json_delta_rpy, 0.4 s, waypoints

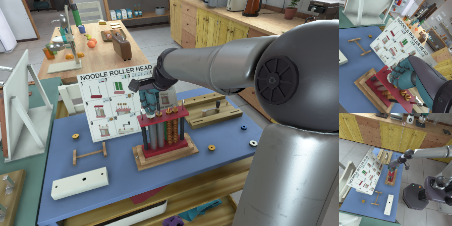R 591 9 231, 2 0 -100, 95 30 2, 5, tips 15 36 124, 21 57 126, 4 56 125, -13 58 122, -28 60 109. Base. Camera 42 121 645, 75 -25 -61, -34 -94 -3

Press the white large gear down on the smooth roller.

{"arm": {"position": {"x": 0.5, "y": -0.5, "z": -1.7}, "grip": 0.08, "thumb": {"thumb_x": 0.3, "thumb_y": -0.6, "thumb_z": 0.1}, "index": {"index_x": 0.1, "index_y": 1.0, "index_z": -0.5}, "middle": {"middle_x": 0.0, "middle_y": 4.2, "middle_z": 2.2}, "ring": {"ring_x": 0.0, "ring_y": 0.8, "ring_z": -0.6}, "little": {"little_x": -0.1, "little_y": -0.1, "little_z": 0.0}}, "base": {"forward": 0.0, "left": -0.1, "turn_left": 0.0}}
